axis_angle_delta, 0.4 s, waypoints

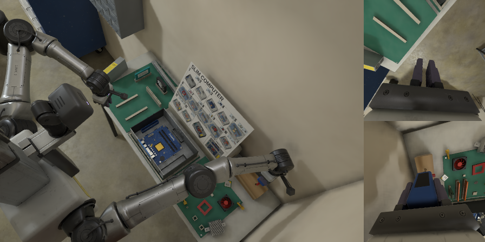R 681 -526 214, -2 -15 -99, -99 14 0, 42. L 390 231 203, 0 0 -100, -91 -41 0, 12. Base. Camera 178 -395 1254, 35 27 -90, 72 -69 8

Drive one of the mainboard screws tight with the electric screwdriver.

right position: 0.0 0.0 3.7; rotation: -0.29 0.93 0.21 0.1; gripper: 3.2
left position: 0.0 0.0 0.0; rotation: -0.39 0.04 0.92 0.1
base: 0.0 0.0 0.0
